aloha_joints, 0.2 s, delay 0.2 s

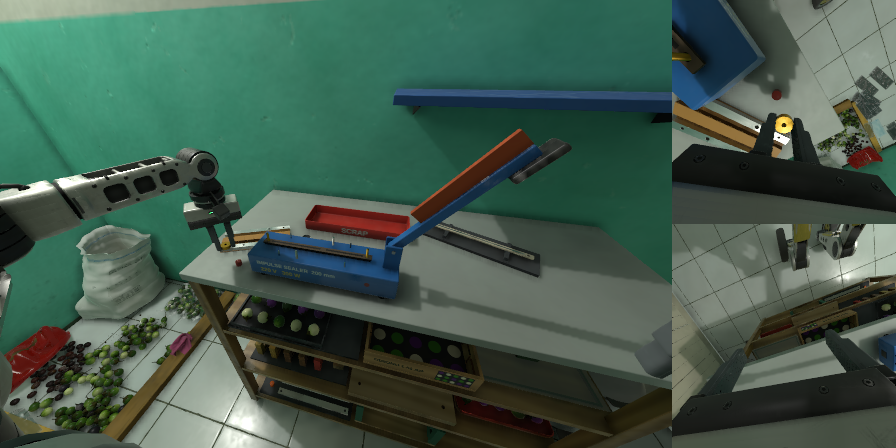R joints 129 66 -103 126 -64 99 -120, 318 -250 220, 0 0 -100, 0 100 0, 110. L joints 79 75 -79 86 87 -90 61, 432 470 63, 0 0 -100, -77 64 0, 22. Torso joints 386. Base. Camera 122 34 428, 77 32 -56, 38 -93 0
[1.376, 1.306, -1.385, 1.495, 1.526, -1.568, 1.058, 0.20, 2.245, 1.154, -1.793, 2.193, -1.122, 1.734, -2.097, 1.00, 0.386, 0.000, 0.000, 0.000]

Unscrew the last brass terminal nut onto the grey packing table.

[1.274, 1.325, -1.408, 1.450, 1.520, -1.441, 0.576, 0.00, 2.245, 1.154, -1.793, 2.193, -1.122, 1.734, -2.097, 1.00, 0.386, 0.000, 0.000, 0.000]
